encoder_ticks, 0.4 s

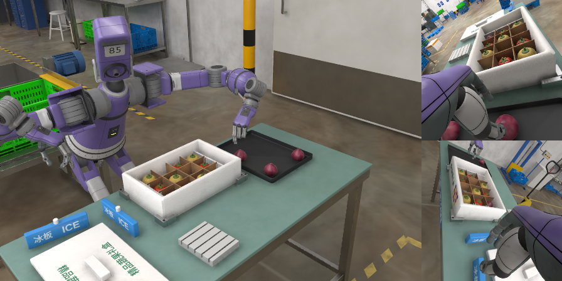R joints 144 99 -76 109 122 -92 -32, 359 -391 233, 0 1 -100, 62 78 0, 32, tips 15 23 124, 21 70 126, 4 70 126, -13 70 122. L joints 123 69 -83 86 122 -77 -53, 513 308 105, -9 -4 -99, -35 94 -1, 29, tips 15 -16 125, 15 -77 125, 7 -43 74, -10 -40 66. Torso joints 302. Base. Camera 1586 -831 905, -66 60 -46, 69 72 -4
3692,3174,1181,3287,3431,998,1683,32,15,23,124,21,70,126,4,70,126,-13,70,122,3448,2835,1105,3026,3438,1170,1446,29,15,-16,125,15,-77,125,7,-43,74,-10,-40,66,302,0,0,2048

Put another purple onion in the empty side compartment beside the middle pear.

3692,3174,1181,3287,3431,998,1683,32,15,23,124,21,70,126,4,70,126,-13,70,122,3417,2847,1101,3030,3430,1205,1440,30,15,-15,125,15,-77,125,7,-43,74,-10,-40,66,302,0,0,2048
